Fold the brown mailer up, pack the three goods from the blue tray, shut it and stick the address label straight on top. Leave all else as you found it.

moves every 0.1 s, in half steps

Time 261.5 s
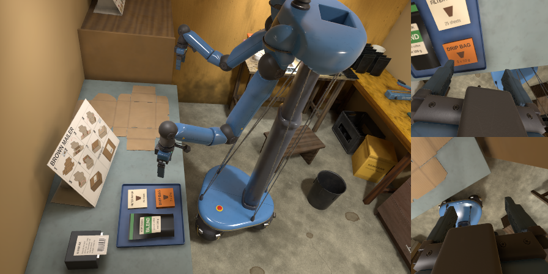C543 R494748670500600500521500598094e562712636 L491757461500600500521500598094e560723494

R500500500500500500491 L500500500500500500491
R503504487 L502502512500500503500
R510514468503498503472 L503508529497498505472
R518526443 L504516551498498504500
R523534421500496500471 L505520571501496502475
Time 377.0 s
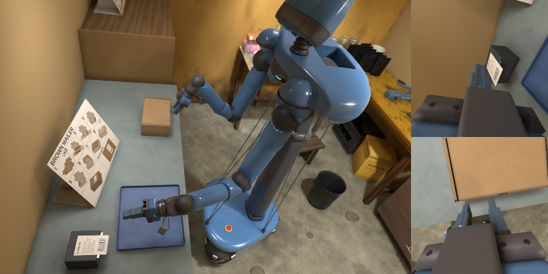C543 R493759566457590499490496599035e579759576 L459754399404522483522598501000e579755452

R459496451499498498500 L507500599
R460494452497498497500 L505498600
R460494452496498495500 L505498603501502502500
R460494452496498495496 L505498606503502503500
R459494451498496494500 L506500610503504503500
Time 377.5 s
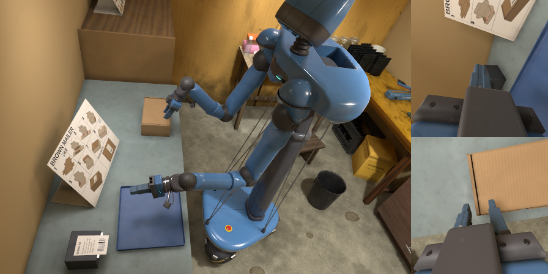C543 R482758552461592496489499599035e567755571 L461754428404520483520598502000e589759464

R457496452499496493500 L507500611
R460496452498498491500 L508500610501506502500
R460494452498498491500 L509500614501508502500
R460494452499496490500 L511500616503506500500
R460494452500498487497 L514500616502506499500
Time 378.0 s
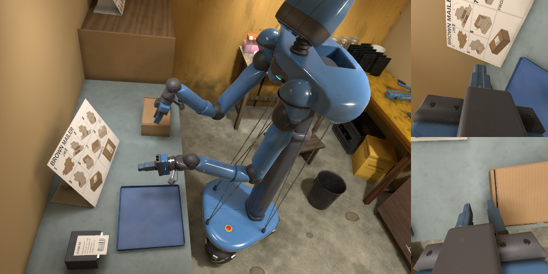C543 R471757539470595495486501599028e552747564 L463754459403520488520598503000e598761470

R459496451500498487500 L514500616502506499500
R457494452500498487500 L512502618
R459494454502498483500 L512504615500502500500
R459494454503498479500 L514504616
R462496454505498481500 L512504615498498504500
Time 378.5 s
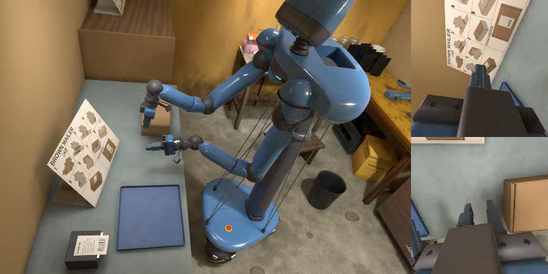C543 R459756526486599497484501599028e537733555 L467755491403520490520598502000e599761473

R464496457503498482497 L511504613499496508500
R469496463503498482500 L511504610501494510500
R476496471503498485500 L513504603499492511500
R482498478502498490500 L511500582497494513500
R487498485 L508500556498496510500
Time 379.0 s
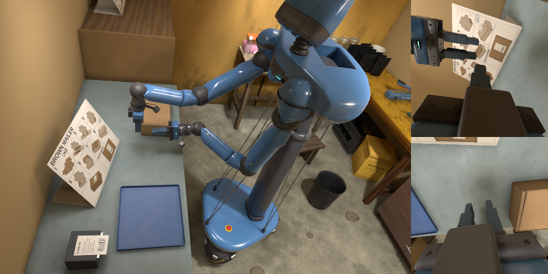C543 R452755517500600500483500599025e525714548 L470756517402510484510600502000e592760480

R494498492 L502500527
R499498498500500500500
R500498500 L500500500500500500500
hold
hold
hold
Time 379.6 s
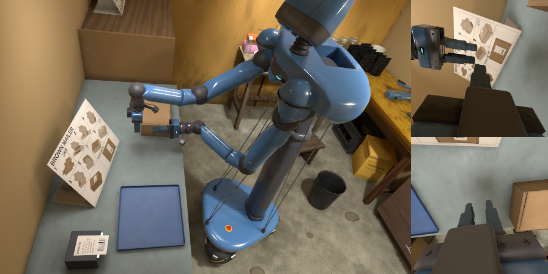C543 R451755517500600500483500599025e524712547 L470756520402509483509600502000e591759482

hold
hold
R502498499
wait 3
B500498499
B498490498
R501500502 B497479495
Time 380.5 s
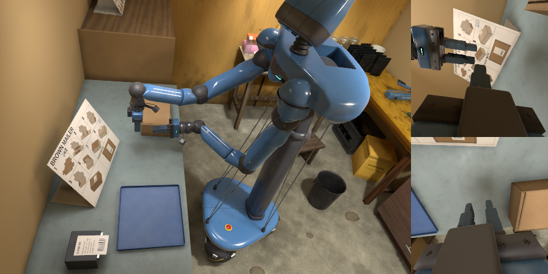C543 R452755519500600500483500599025e524712549 L470756522402509484509600502000e591759483

B495467492
B493458489
B492452488
B492449487
B491447487
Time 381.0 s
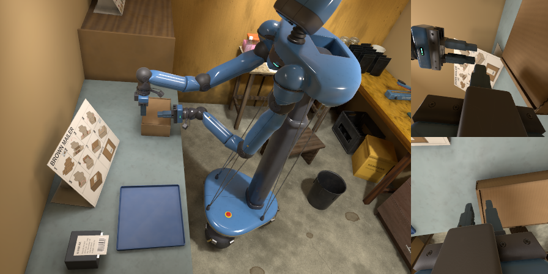C543 R454755553500600500488500599025e527712576 L473756555401509488509600501000e592759508

B491448487
B492452488
B493458489
B494465491
L501500494 B496475493
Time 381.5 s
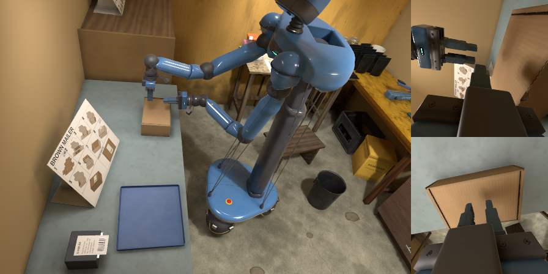C543 R458755584500600499492501600025e533713605 L477756585401509492509600500000e594759534

B498486496
hold
hold
hold
hold
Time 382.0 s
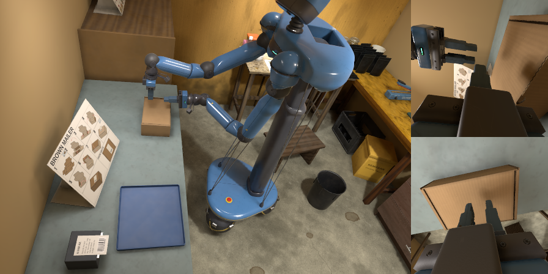C543 R458755585500600500492500600025e533713609 L477756586401509492509600501000e594759538

hold
hold
hold
hold
hold
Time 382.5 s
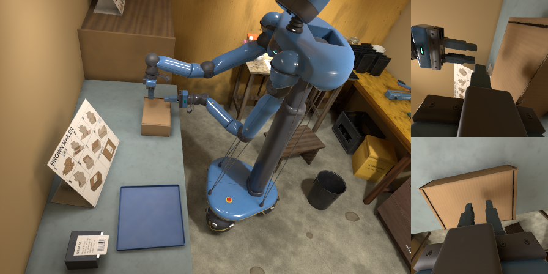C543 R459755586500600500492500600025e533712610 L477756587401509492509600501000e594759538

hold
L495500475501502494507
L489500444501502486511
L483498410502502480500
L479498387503504479518
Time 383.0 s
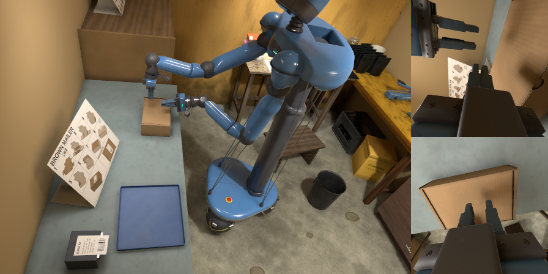C543 R459755586500600500492500600025e533712610 L474756573402520494520598502012e596760534

L476500374503504479500
L475500373502504483506
L475500373501502489500
L476500371499500490504
L476500371
